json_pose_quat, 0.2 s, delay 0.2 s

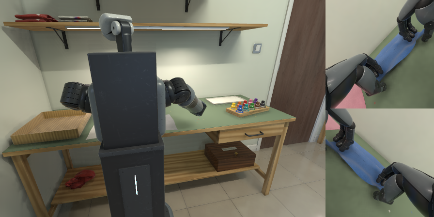R 667 -241 16, 0 -1 -100, 100 7 0, 26, tips 17 25 123, 25 67 124, 6 68 124, -15 69 121. L 671 -63 17, -1 -1 -100, -96 27 0, 26, tips 17 -26 123, 25 -68 125, 6 -68 124, -14 -68 121. Base. Camera -621 -19 489, 92 -17 -36, -19 -98 -2
{"right": {"position": [0.667, -0.241, 0.016], "rotation": [0.003, 0.682, 0.732, -0.003], "gripper": 0.026, "thumb": [0.017, 0.025, 0.123], "index": [0.025, 0.067, 0.124], "middle": [0.006, 0.068, 0.124], "ring": [-0.015, 0.069, 0.121]}, "left": {"position": [0.671, -0.063, 0.017], "rotation": [0.007, 0.603, -0.798, 0.003], "gripper": 0.026, "thumb": [0.017, -0.026, 0.123], "index": [0.025, -0.068, 0.125], "middle": [0.006, -0.068, 0.124], "ring": [-0.014, -0.068, 0.121]}, "base": [0.000, 0.000, 0.000]}

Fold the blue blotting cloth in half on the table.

{"right": {"position": [0.668, -0.241, 0.011], "rotation": [0.001, 0.681, 0.732, -0.005], "gripper": 0.019, "thumb": [0.017, 0.030, 0.123], "index": [0.025, 0.062, 0.125], "middle": [0.006, 0.063, 0.125], "ring": [-0.015, 0.065, 0.121]}, "left": {"position": [0.671, -0.063, 0.013], "rotation": [0.008, 0.603, -0.798, 0.002], "gripper": 0.020, "thumb": [0.017, -0.030, 0.123], "index": [0.025, -0.064, 0.124], "middle": [0.006, -0.063, 0.124], "ring": [-0.014, -0.064, 0.121]}}
